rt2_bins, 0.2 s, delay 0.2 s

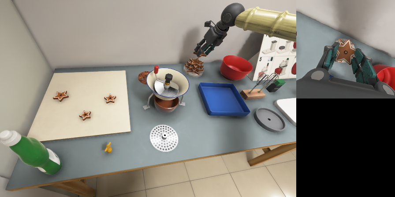R 802 -602 157, 36 -6 -93, -15 -99 0, 48. Base. Camera 314 38 555, 55 -35 -76, -45 -89 8

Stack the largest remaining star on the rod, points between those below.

0 128 128 113 128 128 128 148 128 128 128
